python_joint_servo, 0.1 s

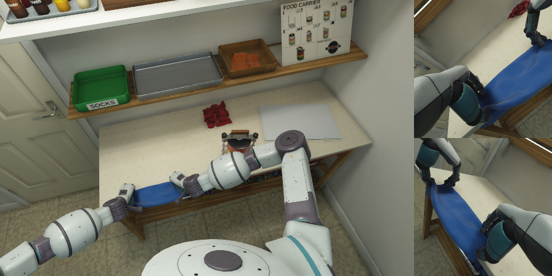R joints 93 30 -115 111 22 -56 87, 606 49 836, 6 2 -100, 91 42 6, 41, tips 22 27 153, 30 89 155, 6 89 155. L joints 91 65 -113 116 19 -47 78, 612 306 835, 8 8 -99, -99 15 -6, 41, tips 21 -27 153, 30 -89 154, 6 -89 155. Torso joints 531. Base. Camera 49 21 2036, 56 -14 -81, -27 -96 -2
right.servo_j([1.631, 0.522, -2.002, 1.945, 0.393, -0.970, 1.513])
right.gripper.move(0.041)
right.move_thumb(0.022, 0.027, 0.153)
right.move_index(0.030, 0.089, 0.155)
right.move_middle(0.006, 0.089, 0.155)
left.servo_j([1.591, 1.139, -1.974, 2.027, 0.326, -0.817, 1.353])
left.gripper.move(0.041)
left.move_thumb(0.021, -0.027, 0.153)
left.move_index(0.030, -0.089, 0.154)
left.move_middle(0.006, -0.089, 0.155)
torso.move(0.531)
base.move(0.000, 0.000, 0.000)

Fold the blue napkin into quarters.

right.servo_j([1.661, 0.529, -1.995, 1.975, 0.428, -0.985, 1.504])
right.move_thumb(0.022, 0.028, 0.153)
right.move_middle(0.006, 0.089, 0.154)
left.servo_j([1.623, 1.160, -1.969, 2.059, 0.370, -0.834, 1.319])
torso.move(0.532)
